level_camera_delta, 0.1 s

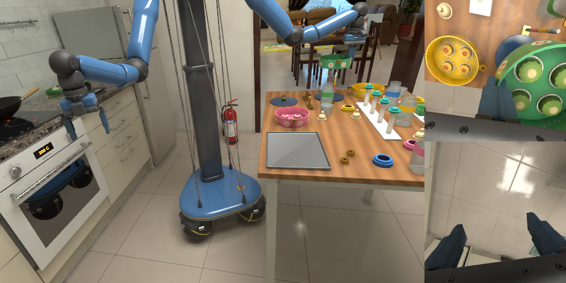R -436 319 718, 0 100 0, 96 0 29, 94. L 701 308 1332, -1 100 1, -97 -1 23, 4. Base. Camera 519, -5 48 88, 99 10 0

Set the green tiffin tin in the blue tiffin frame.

R500500500 L498506501500500501497 B500500500
